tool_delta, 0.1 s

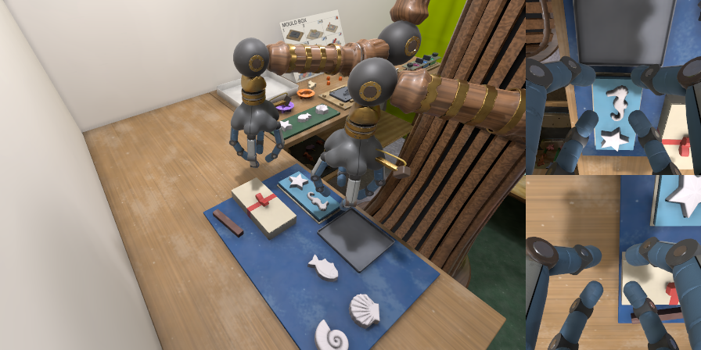R -31 489 615, 1 100 0, -17 0 -99, 43, tips 0 -31 179, 31 0 179, 0 31 179, -31 0 178. L 185 483 453, 0 100 0, -14 0 -99, 59, tips 0 39 178, 39 0 179, 0 -40 178, -40 0 178. Base. Camera 1418, -2 68 73, 100 3 0

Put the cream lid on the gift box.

R514550500501499500500i500500500m500500500r500500500 L531532495499502500501t500500500i500500500m500500500r500500500 B500500500
